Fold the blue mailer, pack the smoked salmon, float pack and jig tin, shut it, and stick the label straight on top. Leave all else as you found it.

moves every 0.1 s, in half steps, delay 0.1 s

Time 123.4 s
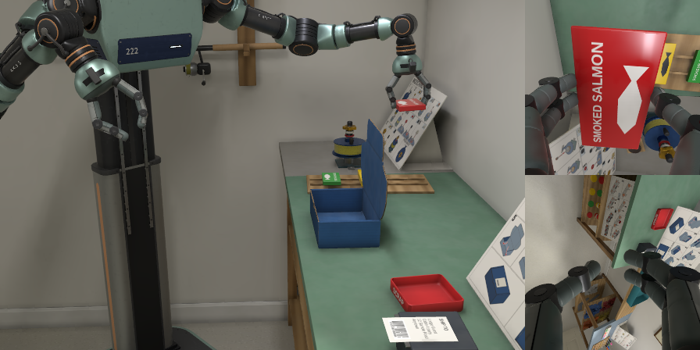C517 R435557545555582486582450530025t500478646i512520646m488520646e342551584 L614583718510599494401511504075t500548645i512456646m488456647e533533747

hold
hold
hold
hold
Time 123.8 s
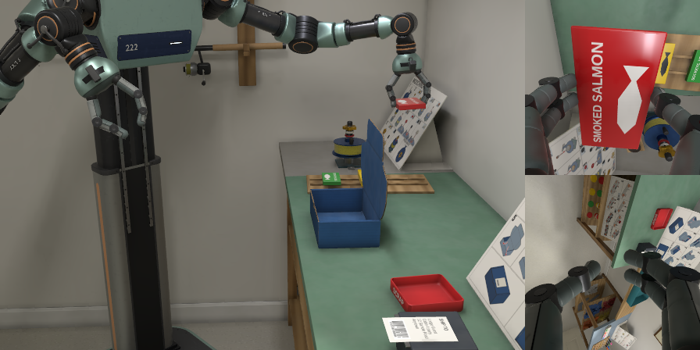C517 R435557545555582486582450529025t500478646i512520646m488520646e342551584 L614583718510599494401510504075t500548645i512456646m488456647e533533747

L468514492499500498500
L438534482
L422544477499498496500
L418546475
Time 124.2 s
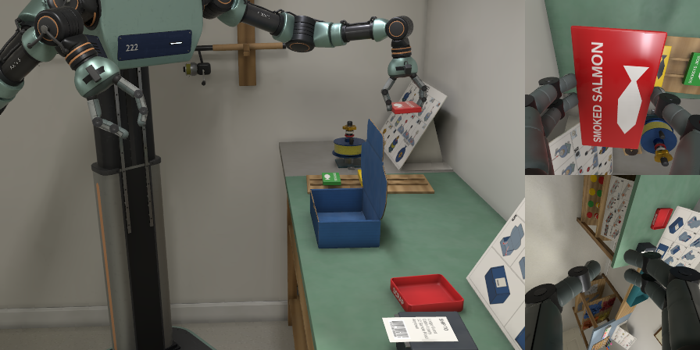C517 R435557545555582486582450530025t500478646i512520646m488520646e342551584 L607588715511599494401512503075t500548645i512456646m488456647e528530758

L414548473497498500500
L408554470497498500500
L404558468498496497500
L396562464496496498500
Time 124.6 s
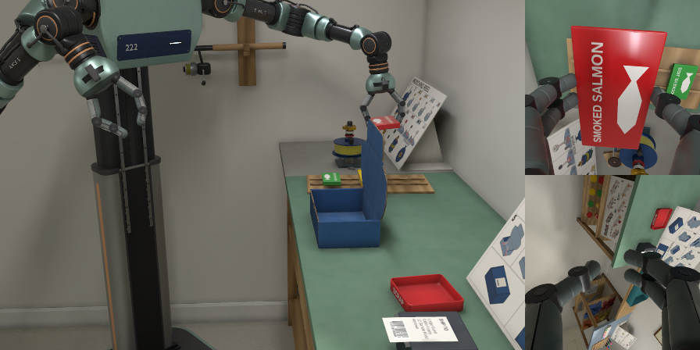C517 R435557545555582486582450530025t500478646i512520646m488520646e343551584 L589599710514599494401514502075t500548645i512456646m488456647e526517767

L392562465
L392564465496498498500
L390566466498498497500
L399562464498498497500
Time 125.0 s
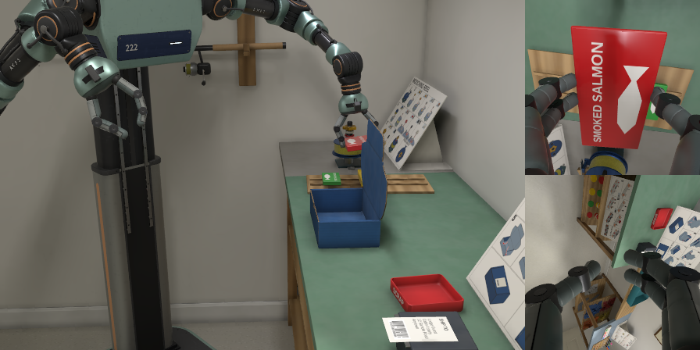C517 R435557545555582486582450529025t500478646i512520646m488520646e343551584 L567614702516598492401516499075t500548645i512456646m488456647e520528771

L413554456499498498500
L435540439499498498500
L466518417
L489504400
